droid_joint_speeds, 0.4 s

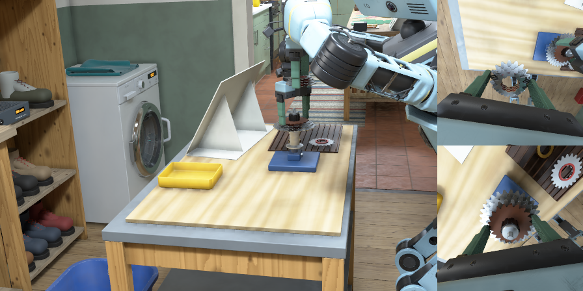R joints 131 16 -93 97 -79 89 -60, 472 -19 167, -1 0 -100, -63 -78 0, 89. L joints 145 44 -80 109 117 -109 64, 424 196 331, 0 -1 -100, -14 -99 1, 80. Torso joints 363. Base. Camera 232 1712 640, 26 -92 -30, -96 -26 -5

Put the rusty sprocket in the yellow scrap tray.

[0.06, 0.00, 0.05, -0.03, 0.06, 0.07, -0.01, 0.28, 0.00, 0.00, 0.00, 0.00, 0.00, 0.00, 0.00, 0.36, 0.000, 0.000, 0.000, 0.000]
